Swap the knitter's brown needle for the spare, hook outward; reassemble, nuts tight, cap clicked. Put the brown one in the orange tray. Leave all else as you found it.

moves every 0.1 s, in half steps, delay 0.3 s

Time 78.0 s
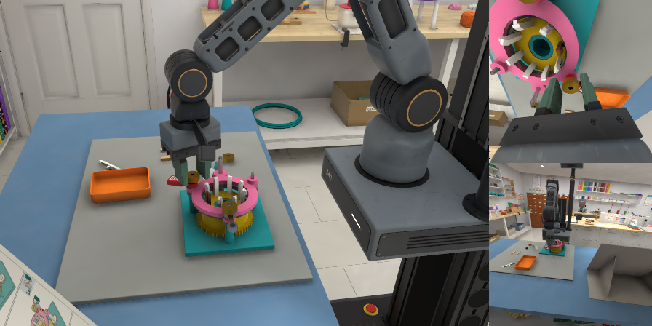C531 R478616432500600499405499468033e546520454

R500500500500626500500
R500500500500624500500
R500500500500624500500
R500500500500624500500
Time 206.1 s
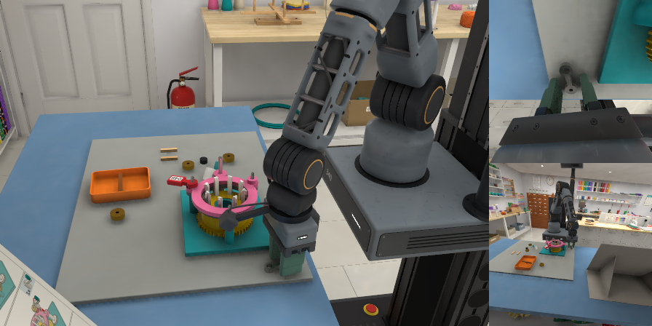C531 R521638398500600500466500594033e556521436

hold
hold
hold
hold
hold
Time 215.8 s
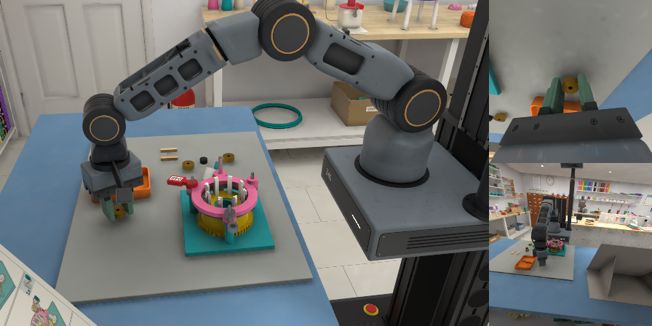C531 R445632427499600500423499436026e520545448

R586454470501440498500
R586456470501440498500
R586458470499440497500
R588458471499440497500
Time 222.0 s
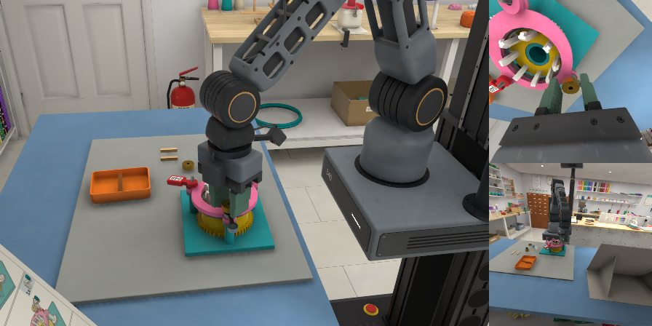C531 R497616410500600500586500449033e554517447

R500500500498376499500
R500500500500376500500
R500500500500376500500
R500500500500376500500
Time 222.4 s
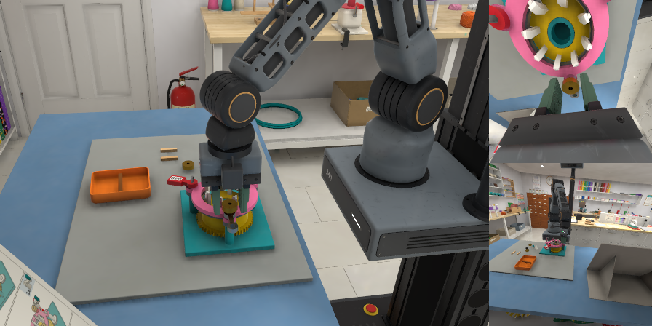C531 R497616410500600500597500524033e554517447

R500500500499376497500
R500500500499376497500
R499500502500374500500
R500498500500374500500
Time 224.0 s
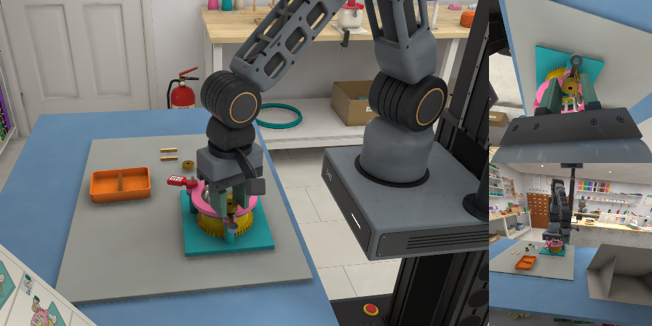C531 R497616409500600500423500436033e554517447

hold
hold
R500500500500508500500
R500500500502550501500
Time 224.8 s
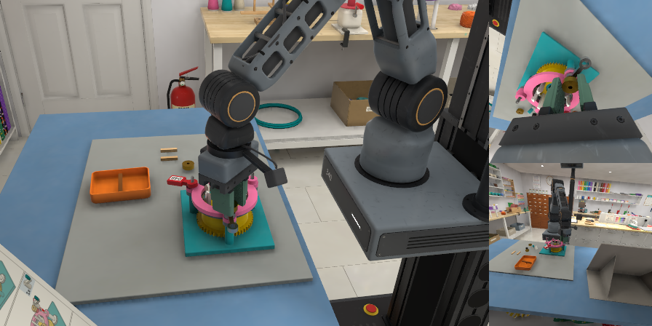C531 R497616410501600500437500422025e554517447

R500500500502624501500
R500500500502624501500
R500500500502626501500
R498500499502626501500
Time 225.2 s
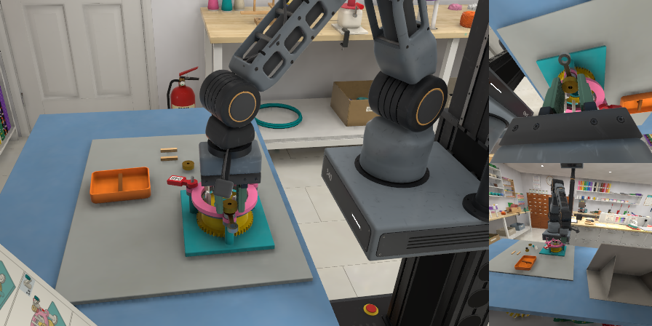C531 R497616410500600500400500510025e554517448

R498500499501624503500
R498500499501624503500
R498500499502624501500
R498500499502624501500
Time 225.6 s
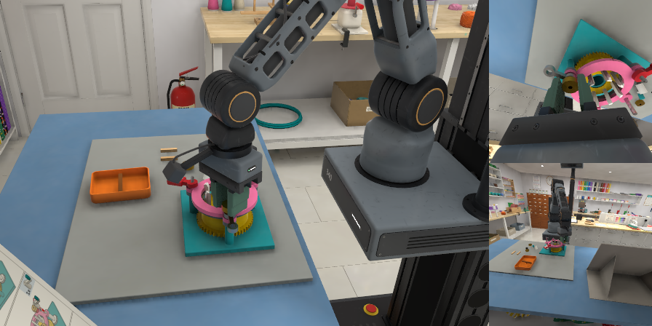C531 R497616410501600500446501584025e554517448

R497500501502624501500
R497500501502624501500
R497500501502624501500
R499500502502624501500
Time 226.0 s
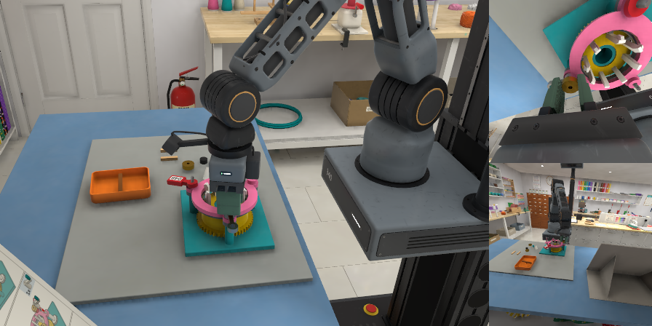C531 R497616409501600499521501598025e554517448

R499500502502626501500
R499500502503626499500
R499500502503624499500
R499500502503624499500
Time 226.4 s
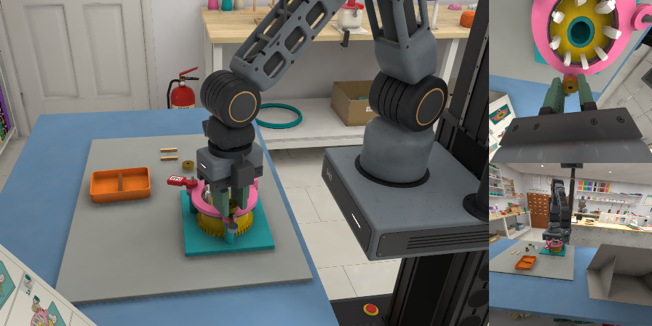C531 R497616409500600499594500534025e554517448

R499500502502616501510
R499500502502576501508
hold
hold
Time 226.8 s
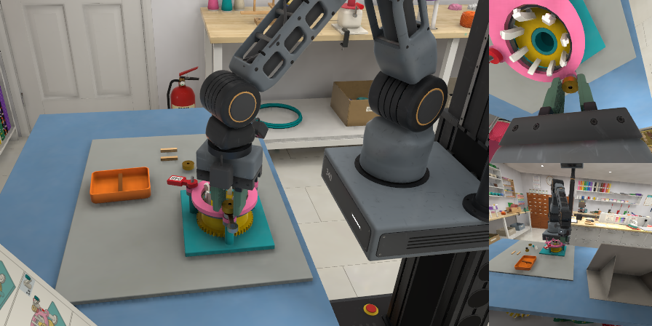C531 R497616409500600499591499458025e554517448

R500500500500500500500
hold
hold
hold
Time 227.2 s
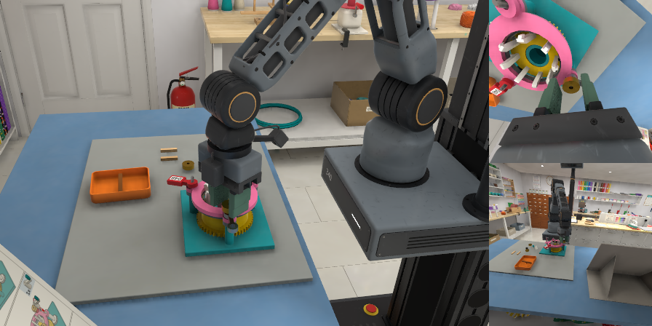C531 R496616410500600499572500430035e554517448

hold
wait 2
R500500500500450500500
R500500500500400500500
R502500501500378500500
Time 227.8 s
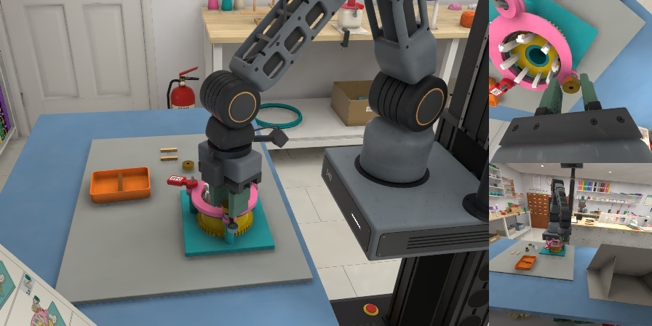C531 R496616410500600499572500430033e554517448

R502500501501376498500
R500500500501376498500
R498500499498376499500
R500500500498376499500
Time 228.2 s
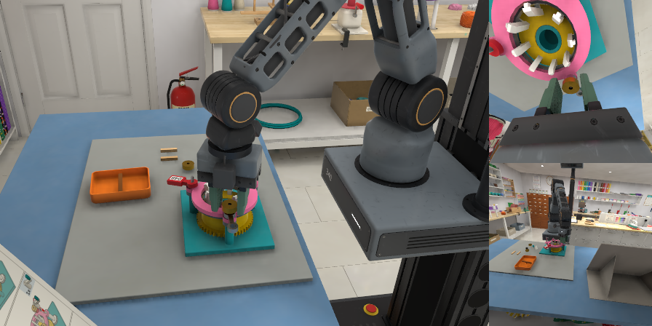C531 R497616410500600500600500502033e554517447

R500500500498376499500
R500500500500374500500
R500500500500376500500
R500498500500376500500
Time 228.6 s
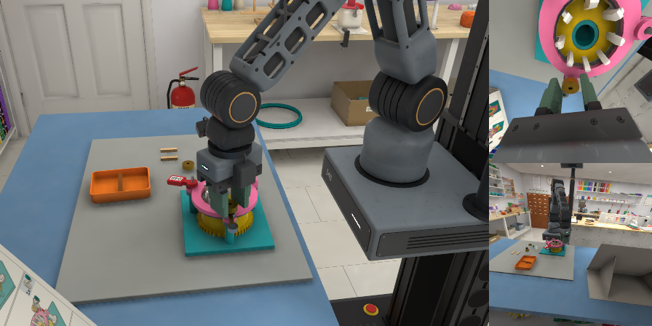C531 R497616409500600500561500579033e554517447

R500498500501376498500
R500500500501374498500
R500500500498376499500
R500500500498376499500
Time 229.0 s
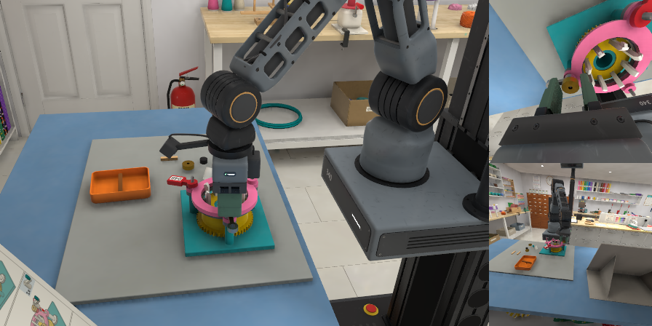C531 R497616409500600500476500597033e554517447

R499500502500376500500
R500500500500376500500
R500500500500376500500
R500500500498376499500
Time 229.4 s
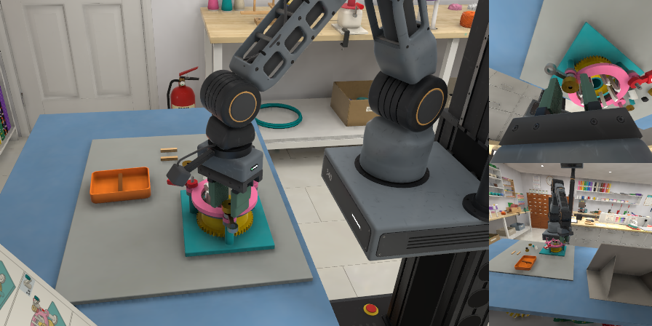C531 R497616410500600500409500541033e554517447

R500500500499376497500
R500500500500376500500
R500500500500382500467
R500500500500426500500
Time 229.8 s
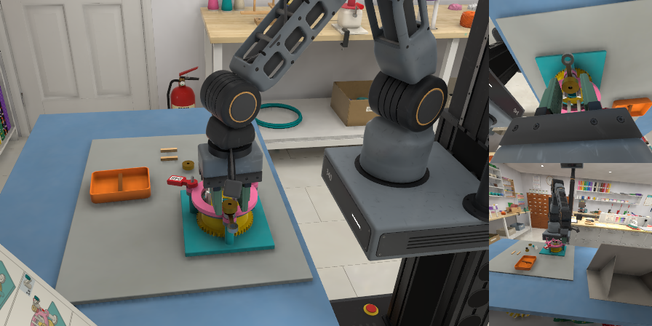C531 R497616410500600499411500455033e554517447

R500500500500470500500
hold
hold
hold
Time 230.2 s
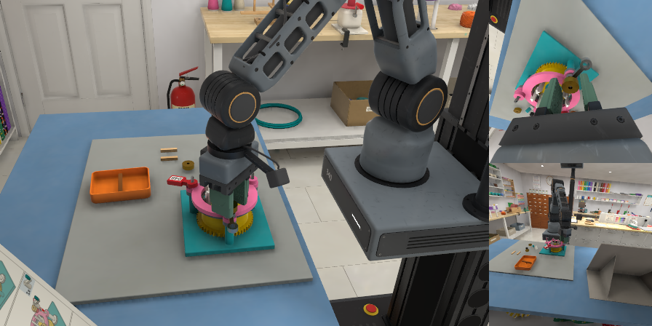C531 R497616410500600500449500414027e554517447

R500498500500510500500
R500498500500550500500
R500500500500596500500
R500500500500620500500
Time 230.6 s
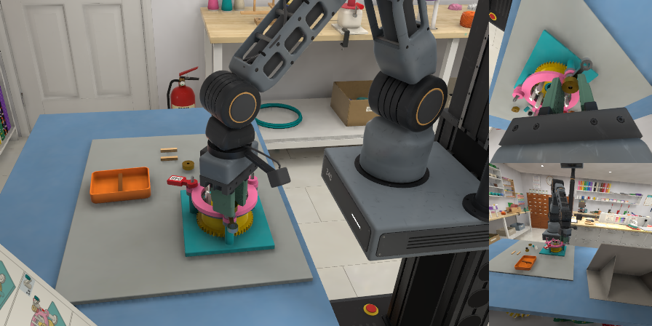C531 R497616410500600500447500415026e554517447

R500500500500624500500
R500500500502624501500
R500500500502626501500
R500500500502624501500
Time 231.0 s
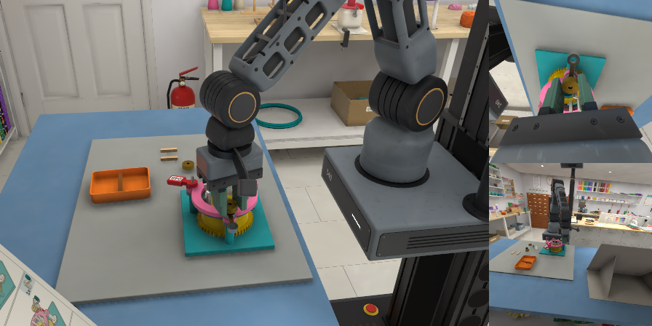C531 R497616410500600500406500465026e554517447

R500500500500624500500
R500500500499626502500
R500500500501626503500
R500500500502624501500
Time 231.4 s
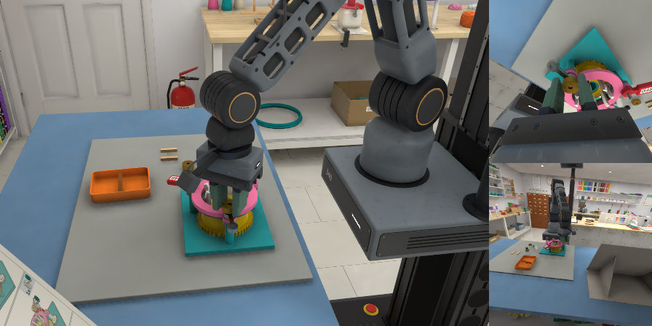C531 R497616410501600500421501561026e554518447

R500498500500624500500
R500500500502624501500
R499500502502624501500
R499500502502626501500
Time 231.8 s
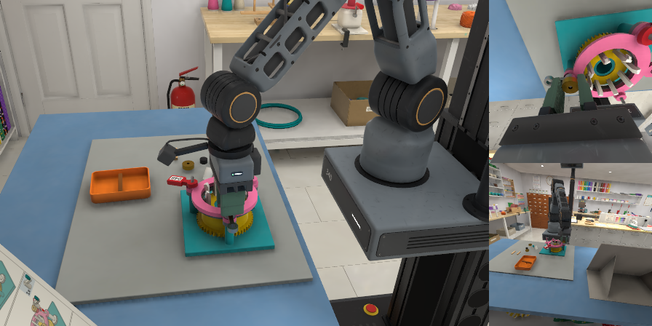C531 R497616409500600499499501600025e554517448

R499500502502624501500
R499500502502624501500
R499500502502624501500
R499500502502624501500
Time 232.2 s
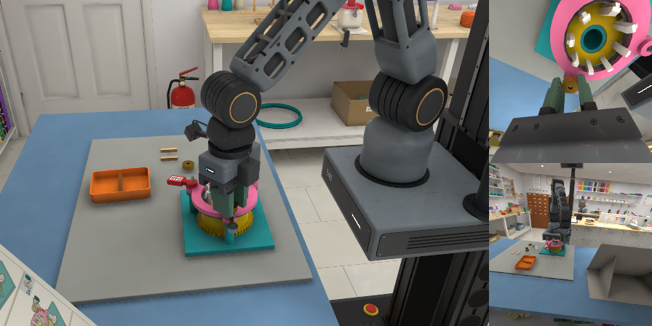C531 R497616409500600499577501563025e554517448

R499500502502624501500
R499500502502626501500
R499500502502618501510
R499498502502576501508
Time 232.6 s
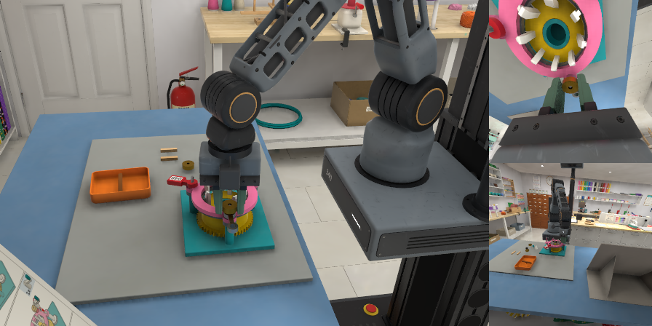C531 R497616409500600499600500490025e554517447

hold
hold
R500500500500492500500
R501500498500450500500
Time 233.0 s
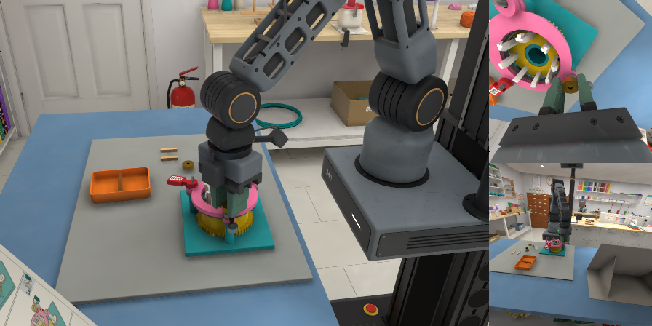C531 R496616410500600500572500430034e554517448

R500500500501404498500
R500500500501380498500
R500500500498376499500
R502500501498374499500
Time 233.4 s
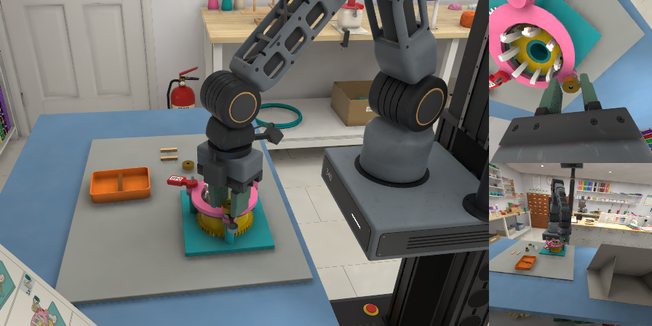C531 R497616410500600500591500459033e554517447

R502500501498376499500
R500500500500376500500
R498500499500376500500
R500500500500374500500
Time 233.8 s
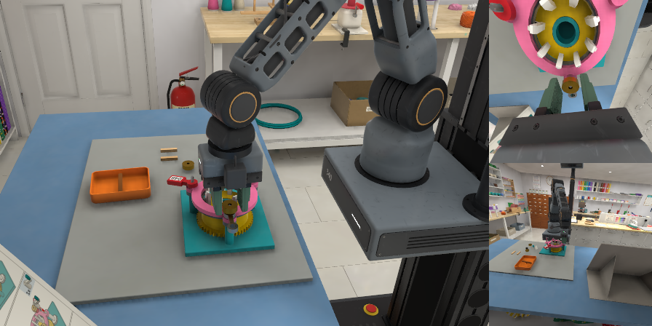C531 R497616410500600500589500545033e554517448

R500500500499376497500
R500500500499376497500
R499500502500374500500
R499500502500376500500
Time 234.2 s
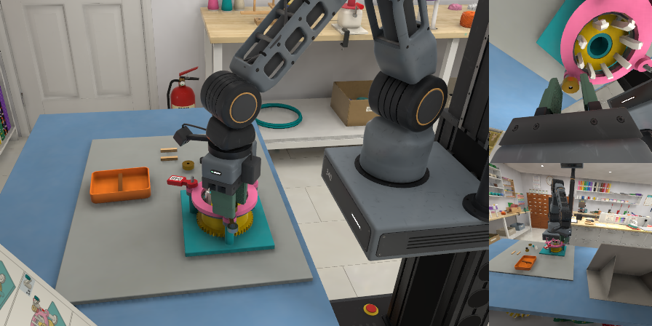C531 R497616409500600500520500598033e554517447

R500498500500376500500
R500500500498376499500
R500500500498374499500
R500500500500376500500
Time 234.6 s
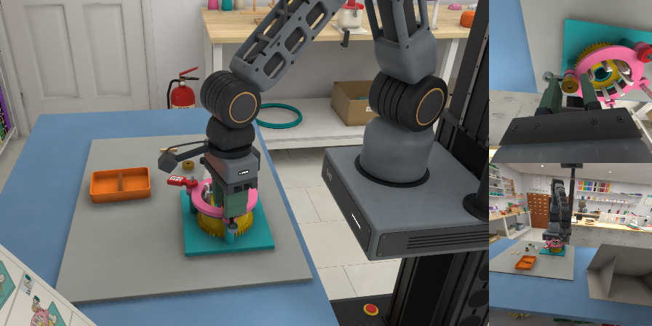C531 R497616410500600500445500584033e554517447

R500500500500376500500
R500500500500376500500
R500498500500376500500
R500498500500376500500
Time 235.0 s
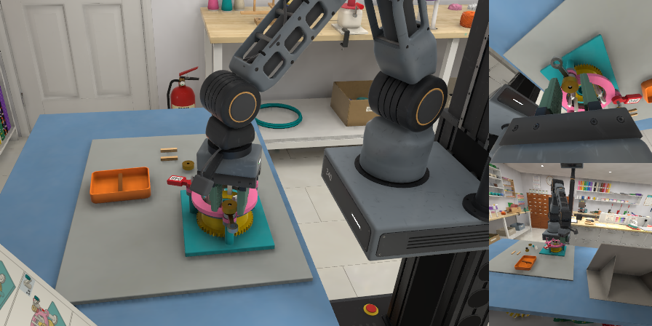C531 R497616409500600500400500498033e554517447

R500500500499374497500
R500500500499376497500
R500500500500384500467
R500500500499426502500
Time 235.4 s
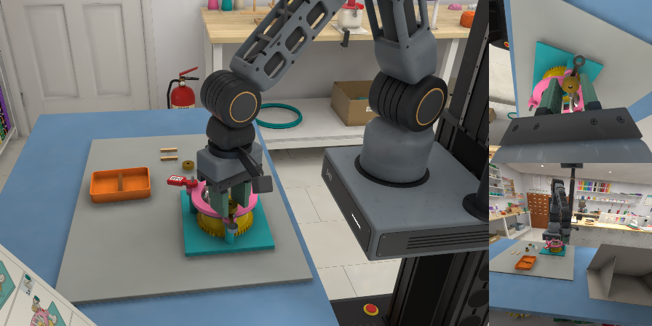C531 R497616410500600500440500420033e554517447

R500500500500470500500
hold
hold
hold
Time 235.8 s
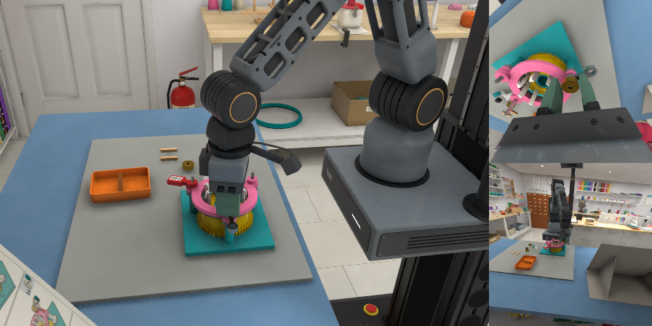C531 R497616409500600500490500400027e554517447

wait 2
R500500500500550500500
R500500500500600500500
R500500500500624500500
R500500500502624501500
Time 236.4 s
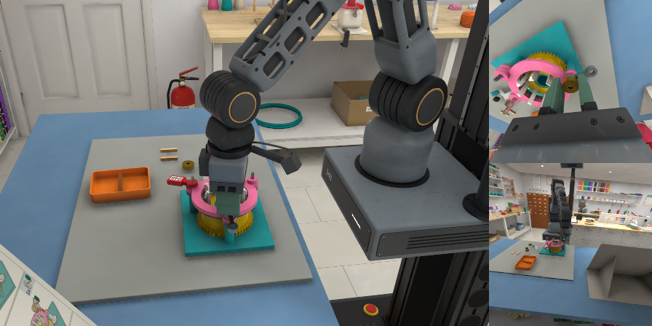C531 R497616409500600500479500402026e554517447

R500500500502624501500
R500500500502624501500
R500500500500624500500
R500500500501624503500
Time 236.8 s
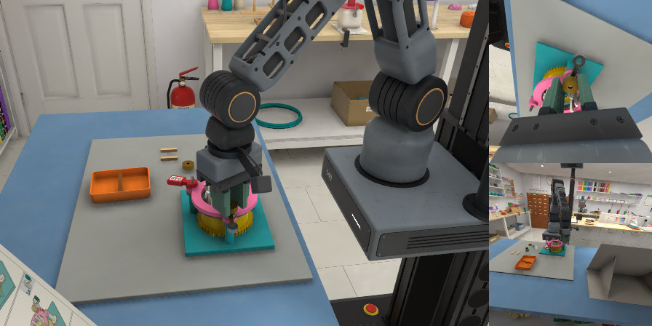C531 R497616409500600500411500455026e554517447

R500500500502624501500
R500500500500624500500
R500500500500626500500
R500500500500626500500
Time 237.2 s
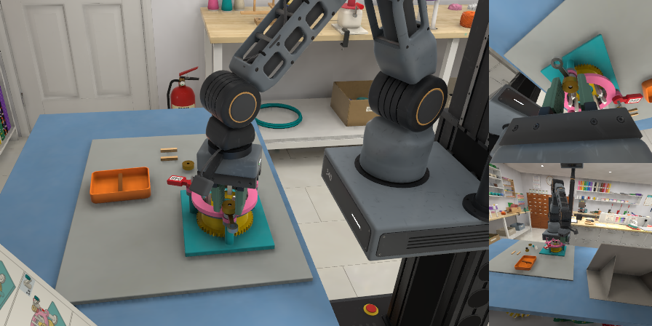C531 R497616409500600500409500542026e554517447

R500500500502626501500
R500500500502624501500
R500500500502624501500
R500500500502624501500
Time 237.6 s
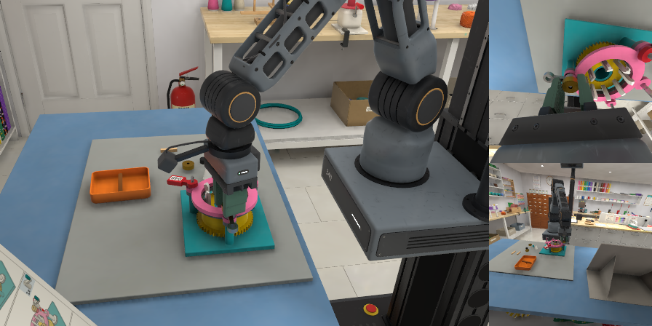C531 R497616409500600499477501597025e554517447

R500500500502624501500
R500500500502624501500
R500500500502626501500
R500500500500624500500
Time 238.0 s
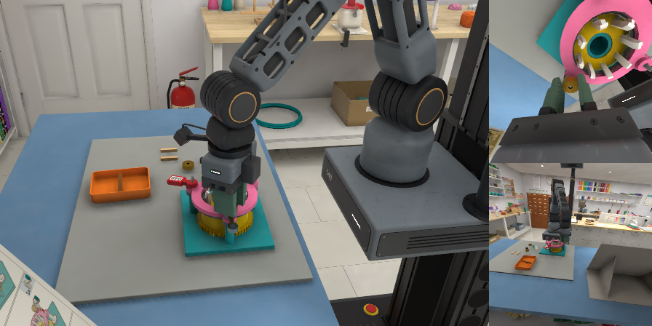C531 R497616409500600499561500579025e554517447

R500500500500624500500
R500500500500624500500
R500500500502626501500
R500500500502616501510
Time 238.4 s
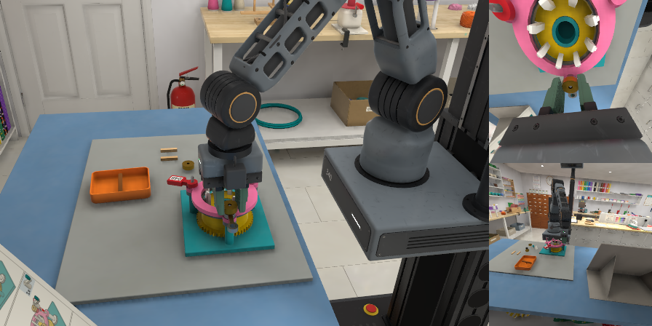C531 R497616409500600500599500513025e554517447

R500500500502574501508
R500500500500530500500
hold
hold
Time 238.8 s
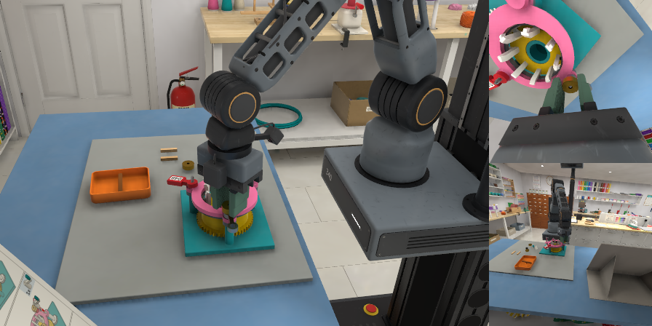C531 R497616409500600500573499432025e554517447

hold
R500500500500490500500
R500500500500450500500
R499500502500404500500
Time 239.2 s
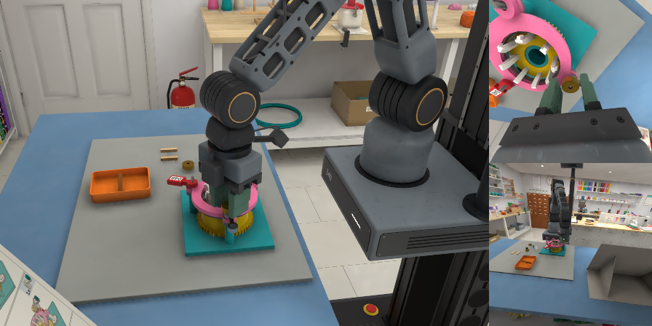C531 R497616409500600499571499430033e554517447

R499500502500380500500
R500498500500376500500
R500498500498376499500
R500500500498376499500
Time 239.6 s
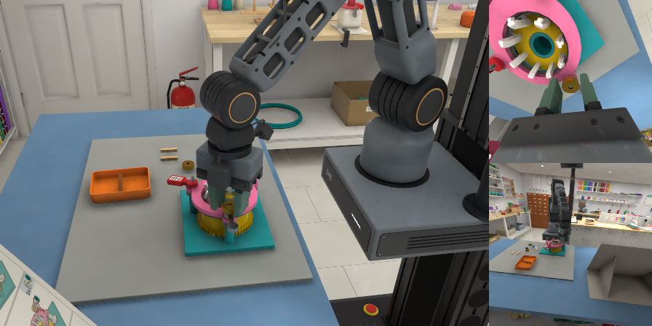C531 R497616410500600500598500480033e554517447

R500500500498376499500
R500500500500376500500
R500500500500374500500
R500500500500376500500
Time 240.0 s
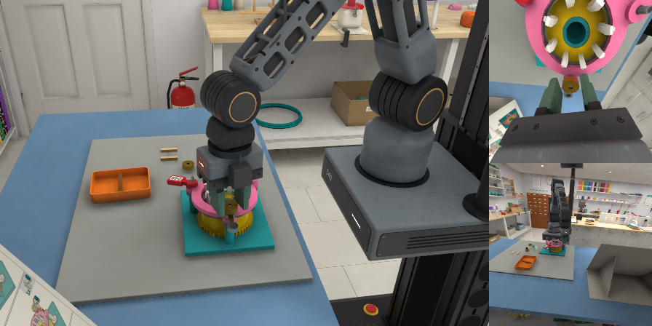C531 R497616410500600499584500555033e554517448

R500500500501376498500
R500500500501374498500
R500500500498374499500
R500500500498376499500
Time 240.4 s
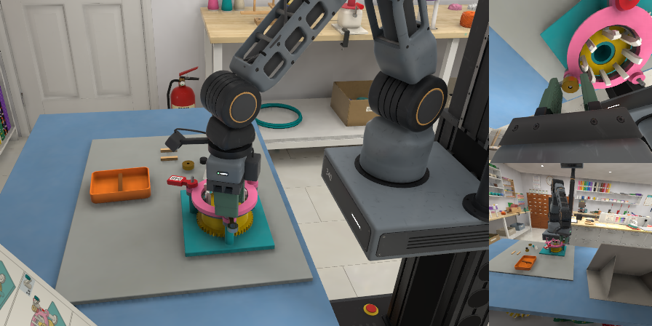C531 R497616410500600500498500600033e554517447

R499498502500376500500
R500500500500376500500
R500500500500376500500
R500500500500376500500
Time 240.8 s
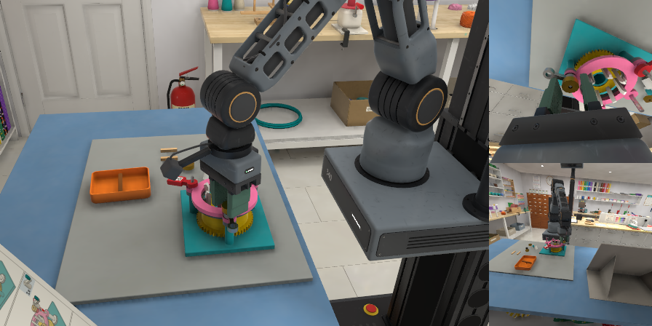C531 R497616410500600500420500560033e554517447

R500500500498374499500
R500498500499376497500
R500498500500376500500
R500500500500376500500
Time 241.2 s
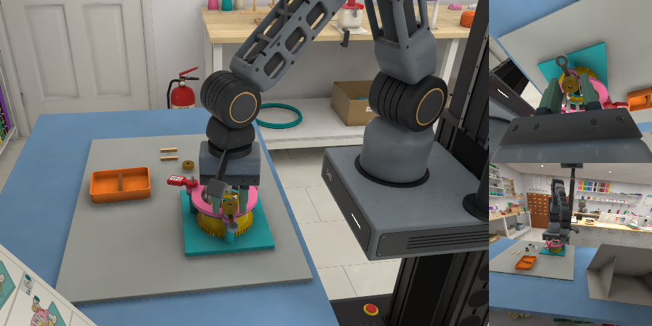C531 R497616409500600499403500475033e554517448

R500502500500374500500
R500500500498384499467
R500500500498426499500
R499500502500472500500
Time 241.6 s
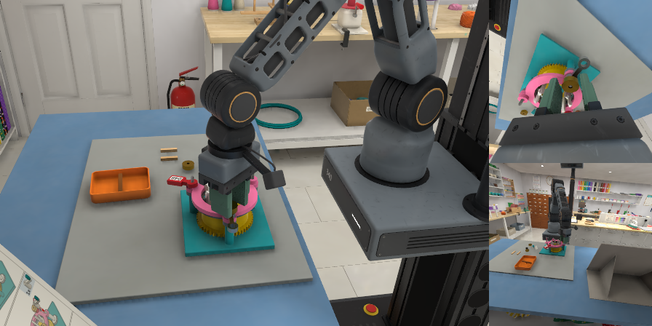C531 R497616409500600500449500414033e554517447

hold
R500500500
R502500501500500500500
hold
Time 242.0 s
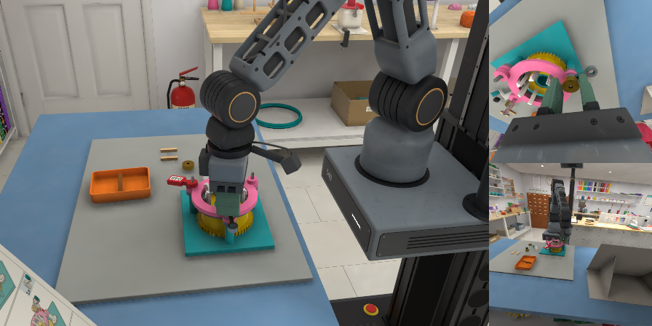C531 R496616409500600500491500400026e554517447

hold
R502500501500546500500
R500500500500592500500
R500500500500614500500
R500500500502616501500
